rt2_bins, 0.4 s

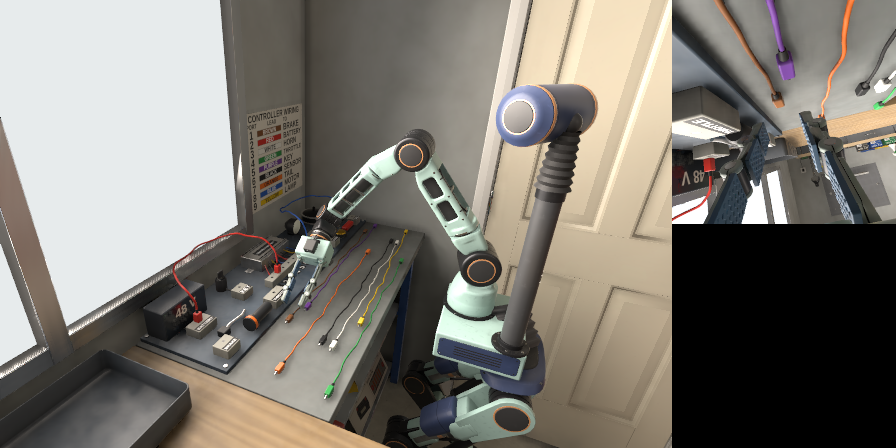R 483 233 57, 0 83 -57, -100 -1 0, 40. Base. Camera 47 1017 678, 35 -85 -40, -92 -39 3

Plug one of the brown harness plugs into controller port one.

0 129 133 123 128 128 128 214 128 128 128
